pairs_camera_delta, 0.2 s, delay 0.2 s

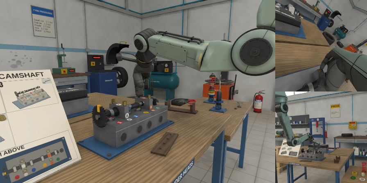R 6 24 773, 0 98 18, -5 -18 98, 1, tips 19 42 128, 25 68 130, 8 54 76, -13 52 68. Camera 1138, -1 -99 -17

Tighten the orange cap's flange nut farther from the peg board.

position x=-1 y=+2 z=-1 rotation rx=-0.3 ry=+19.1 rz=+3.1 grip=-1 thumb thumb_x=+8 thumb_y=+20 thumb_z=-11 index index_x=+4 index_y=-19 index_z=-13 middle middle_x=+0 middle_y=-1 middle_z=+1 ring ring_x=+0 ring_y=-1 ring_z=+1
